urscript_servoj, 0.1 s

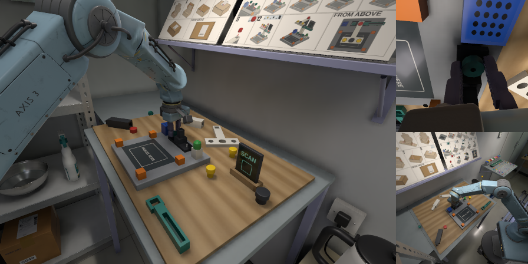R joints 16 44 7 79 -24 68 -94, 649 -128 65, 0 0 -100, 92 -39 0, 26. Torso joints 464. Camera 43 -358 392, 87 19 -44, 24 -97 5
servoj([0.2838, 0.7737, 0.1222, 1.3724, -0.4253, 1.1804, -1.6324])
rq_move(162)
set_torso([0.464])

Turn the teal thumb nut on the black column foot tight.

servoj([0.2052, 0.7808, 0.0004, 1.3511, -0.3253, 1.1900, -1.1940])
rq_move(170)
